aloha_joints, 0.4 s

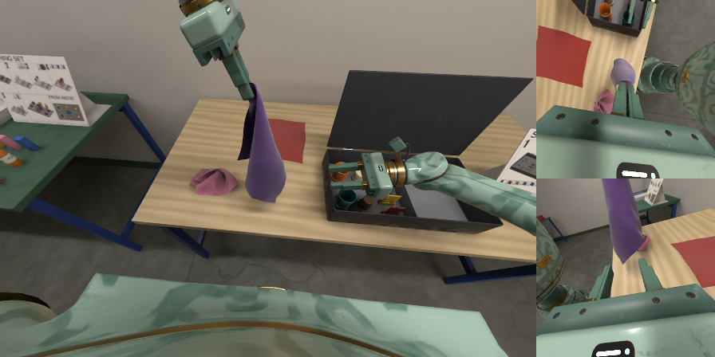R joints 55 62 -75 102 -43 54 -111, 418 -147 211, 2 96 -27, 100 -2 0, 45. L joints 135 32 -111 100 -70 82 -56, 435 71 432, 0 -35 -94, -100 2 0, 2. Torso joints 380. Base. Head 5 55. Camera 124 6 605, 57 5 -82, 9 -100 0
[2.348, 0.558, -1.938, 1.751, -1.229, 1.429, -0.972, 0.02, 0.964, 1.090, -1.303, 1.786, -0.749, 0.941, -1.944, 0.41, 0.380, 0.000, 0.000, 0.000, 0.086, 0.961]

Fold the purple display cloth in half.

[2.349, 0.558, -1.938, 1.751, -1.228, 1.429, -0.972, 0.00, 0.964, 1.090, -1.303, 1.786, -0.749, 0.942, -1.945, 0.41, 0.380, 0.000, 0.000, 0.000, 0.085, 0.960]
